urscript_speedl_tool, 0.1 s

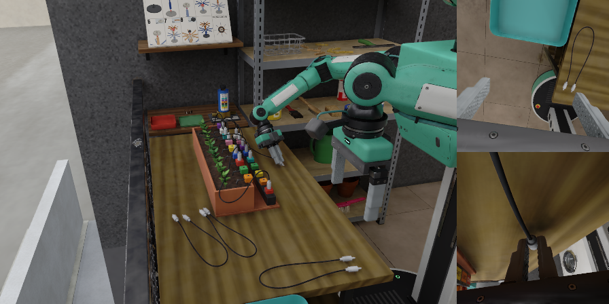R 192 723 1356, 37 75 -54, 81 2 58, 12. L 212 368 557, 0 100 0, -20 0 98, 110. Base. Camera 1569, -1 45 89, 100 2 0

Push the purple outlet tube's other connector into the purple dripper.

speedl(in_tool([-0.075, -0.021, -0.187, 0.01, 0.66, -0.30]), a=5) # right
rq_move(255) # right
speedl(in_tool([0.000, 0.000, 0.000, 0.00, 0.00, 0.00]), a=5) # left
rq_move(0) # left
set_base([0.000, 0.000, 0.00])
